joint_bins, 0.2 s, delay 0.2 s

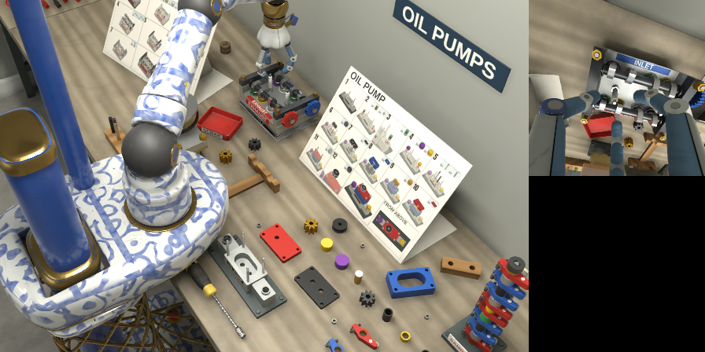R joints -43 60 -23 59 22 66 123, 570 325 142, -2 0 -100, -20 -98 1, 55, tips 0 -36 146, 31 18 147, -31 18 146. Torso joints 582. Base. Camera -211 -837 1236, 36 56 -74, 84 -54 1

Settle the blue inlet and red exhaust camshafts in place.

137 129 144 122 113 131 54 100 128 128 128 128 128 128 128 128 128 128 128 128 128
